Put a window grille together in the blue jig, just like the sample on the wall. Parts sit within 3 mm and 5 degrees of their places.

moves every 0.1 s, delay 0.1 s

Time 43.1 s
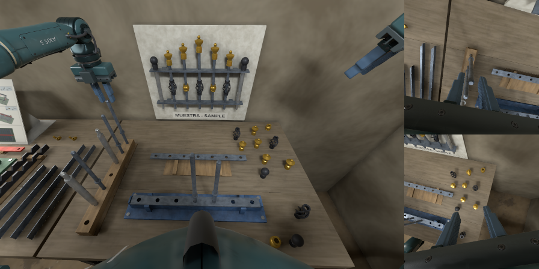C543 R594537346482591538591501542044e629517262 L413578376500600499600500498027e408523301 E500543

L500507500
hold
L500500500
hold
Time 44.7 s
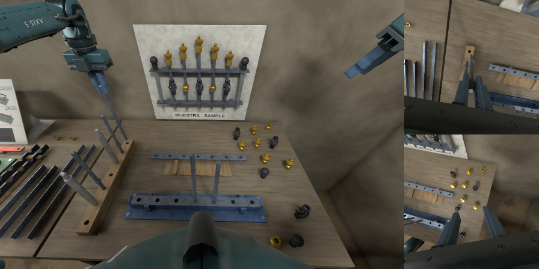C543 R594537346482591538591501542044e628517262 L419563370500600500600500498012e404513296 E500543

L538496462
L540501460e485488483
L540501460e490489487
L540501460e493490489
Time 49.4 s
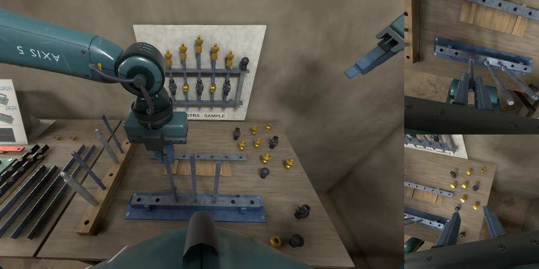C543 R594537346482591538591501542044e629517262 L479576309500600500600500498012e409499292 E500543

L500505500
L500505500
L500505500
L500504500
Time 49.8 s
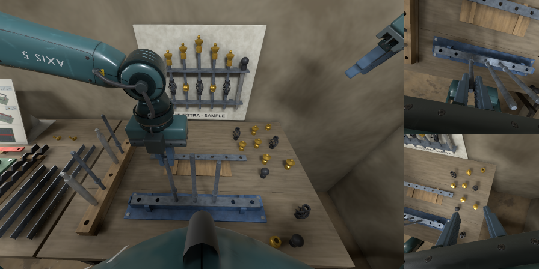C543 R594537346482591538591501542044e629517262 L479578309500600500600500498012e410500293 E500543

L500503500
L500503500
L500503500
hold
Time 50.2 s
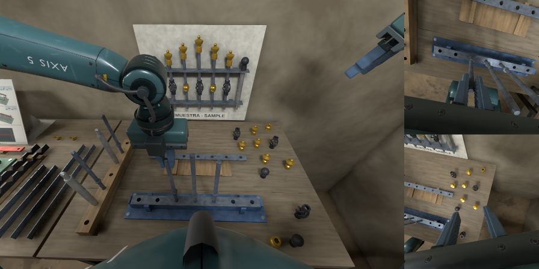C543 R594537346482591538591500542044e628517262 L479580309500600500600500498012e410501293 E500543

hold
L500499500
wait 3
L500500500500500500515
hold
hold
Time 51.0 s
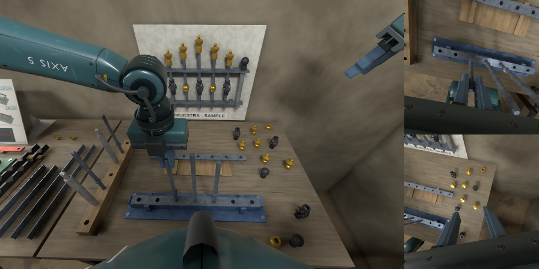C543 R594537346482591538591501542044e629517262 L479580309500600500600500498019e410501293 E500543

hold
hold
L500494500
L500487500
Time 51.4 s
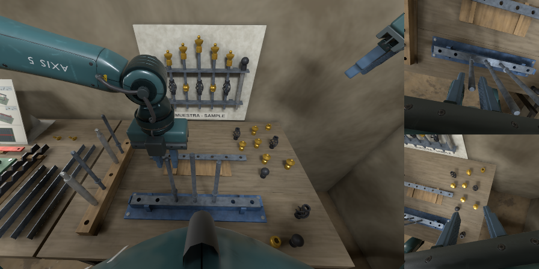C543 R594537346482591538591501542044e629517262 L479580309500600500600500498027e410500293 E500543

L497476501
L493467501
L478475504
L461491507
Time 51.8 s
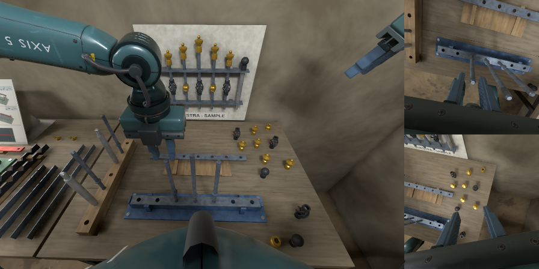C543 R594537346482591538591501542044e628517262 L477569309500600500600500498027e405498288 E500543

L449502509
L447506509e461516473
L448506509e465517472
L448506510e468519472
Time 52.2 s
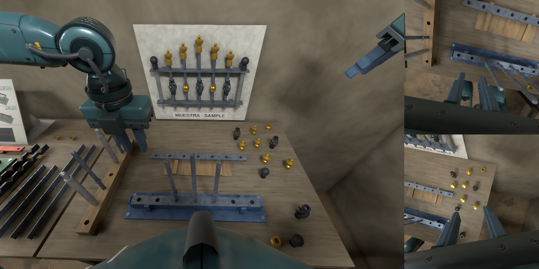C543 R594537346482591538591501542044e629517262 L456569312501600500600499498027e388505277 E500543

L447506510
L447506510
L449506509
L450506509
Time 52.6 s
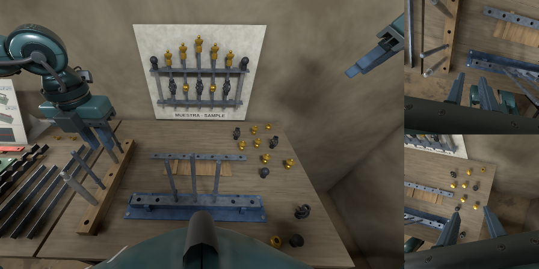C543 R594537346482591538591501542044e629517262 L434572316501600499600499498027e377514265 E500543

L454505508
L460505507e490512483
L471503506501500501500e494506488
L480501504
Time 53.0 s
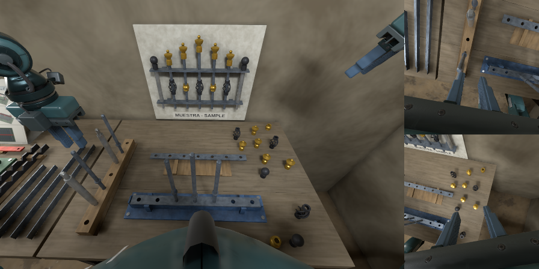C543 R594537346482591538591501542044e629517262 L416574319501600499600499498027e372520258 E500543

L490501502
hold
hold
hold
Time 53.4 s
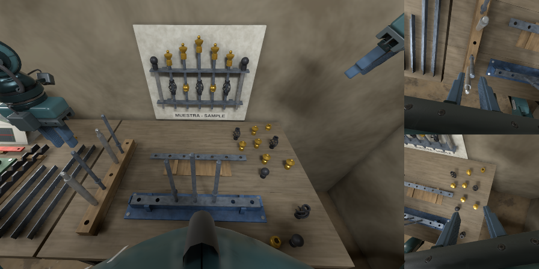C543 R594537346482591538591501542044e629517262 L412575320500600500600500498027e371521257 E500543

hold
hold
L500507500
L500516500
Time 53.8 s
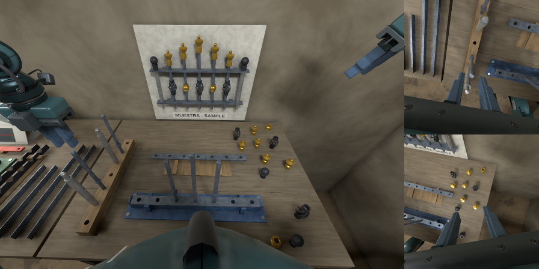C543 R594537346482591538591501542044e629517262 L412576320500600500600500498027e371521257 E500543

L500523500
L501526500
L501522499e499510502
L500515499
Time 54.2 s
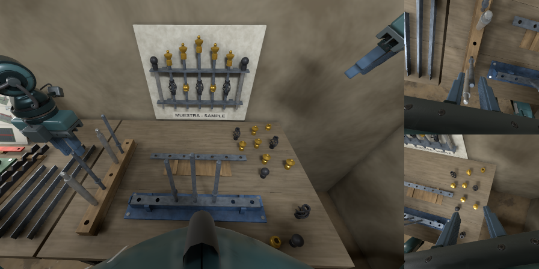C543 R594537346482591538591501542044e629517262 L412585320500600500600500498027e371525257 E500543

L500507500
L500502500
hold
hold
L500500500500500500474
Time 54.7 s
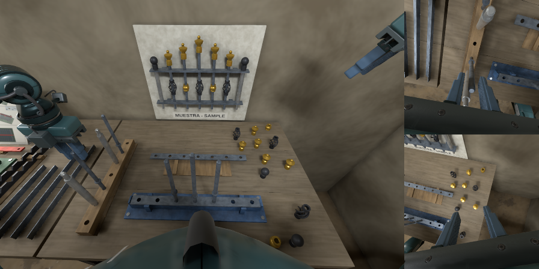C543 R594537346482591538591501542044e629517262 L412587320500600500600500498027e371526257 E500543

hold
hold
hold
hold
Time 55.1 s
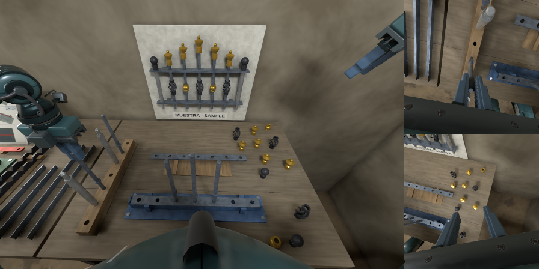C543 R594537346482591538591501542044e629517262 L412587320500600500600500498012e371526257 E500543

hold
L500495500
L500486500
L500474500
L502462500
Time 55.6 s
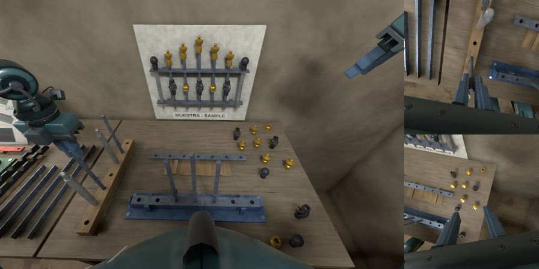C543 R594537346482591538591501542044e629517262 L412582320500600500600500498012e371525257 E500543

L513460500
L530467500
L545480499e515476523
L553491499e519475527
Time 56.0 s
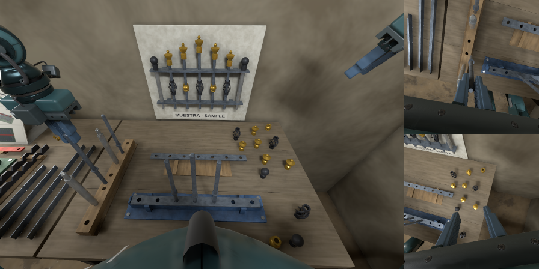C543 R594537346482591538591500542044e629517262 L423569320500600500600500498012e375518263 E500543

L556498499
L556500499
L557500499
L556500499e534481532
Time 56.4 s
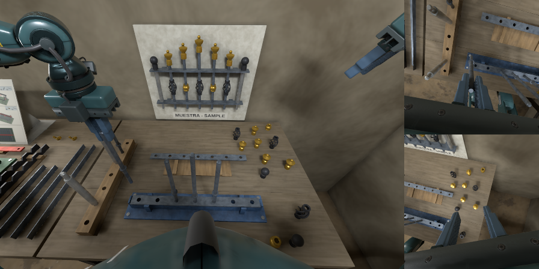C543 R594537346482591538591500542044e629517262 L447568319500600500600500498012e386509277 E500543

L556500499e538482531
L556499499e540484530
L556500499e543487529
L556501499e545490526
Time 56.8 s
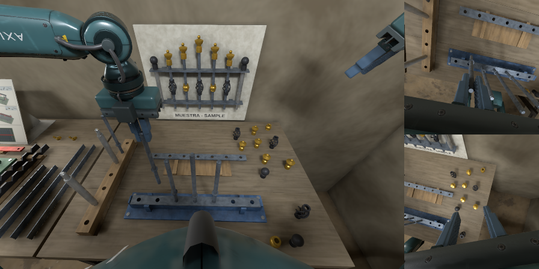C543 R594537346482591538591500542044e629517262 L470568319499600500600501498012e403502290 E500543

L556502499500500499500e547493523
L556502499e549494520
L556501499
L555501499500500500500
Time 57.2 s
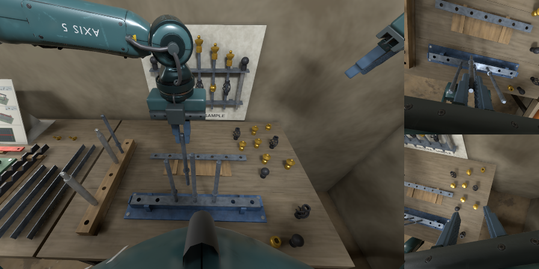C543 R594537346482591538591500542044e629517262 L494569319500600500600500498012e424499299 E500543

L551502499
L546502499
L536501500
L525500500
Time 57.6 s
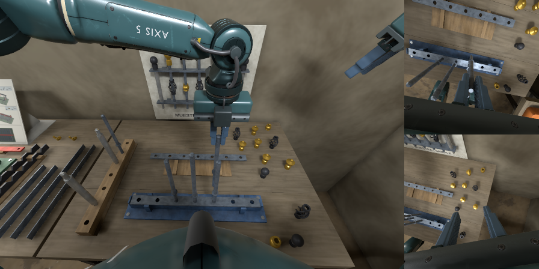C543 R594537346482591538591500542044e628517262 L513570319500600500600500498012e442501303 E500543

L513500500
L505499500
hold
hold
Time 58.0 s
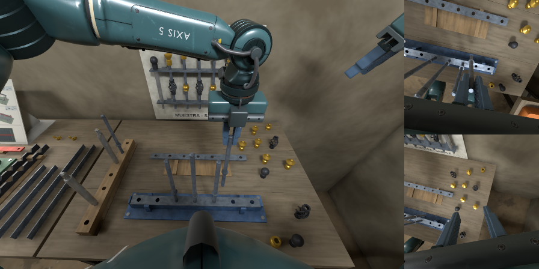C543 R594537346482591538591500542044e628517262 L517570319500600500600500498012e445501303 E500543

hold
L504500494
L510500487
L516500480
L518501478
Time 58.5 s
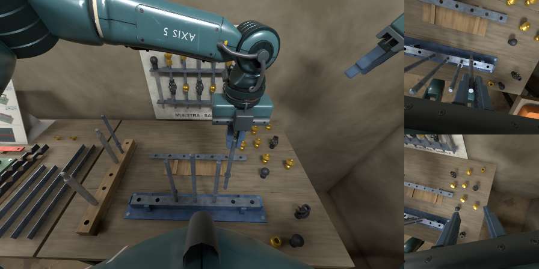C543 R594537346482591538591501542044e629517262 L521570315500600500600500498012e449500302 E500543

L514505481
L508509488
L503508495
L501505498499500500500
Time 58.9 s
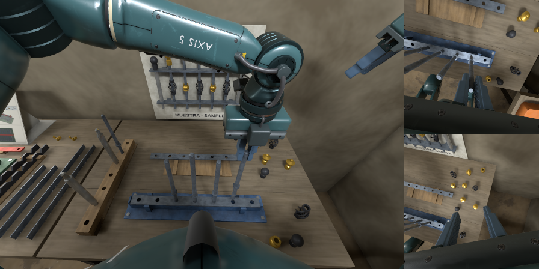C543 R594537346482591538591501542044e628517262 L525573309500600500600500498012e453501302 E500543

hold
L500501500
L500500500
hold
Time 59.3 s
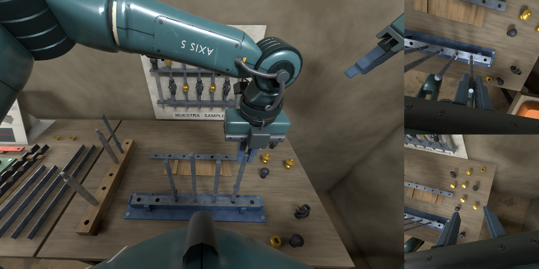C543 R594537346482591538591501542044e628517262 L525574309500600500600500498012e453501302 E500543

hold
L500501499
L500502498
L500504498
L501504499
L500504499
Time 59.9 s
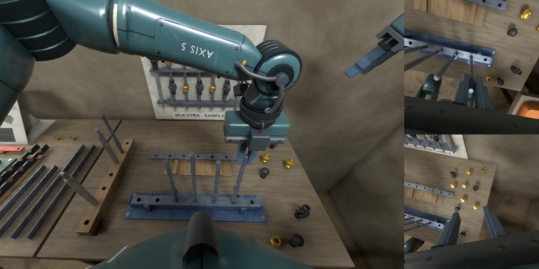C543 R594537346482591538591501542044e628517262 L525575308500600500600500498012e453502303 E500543

L500504500
L500504500
L500505500
L500505500
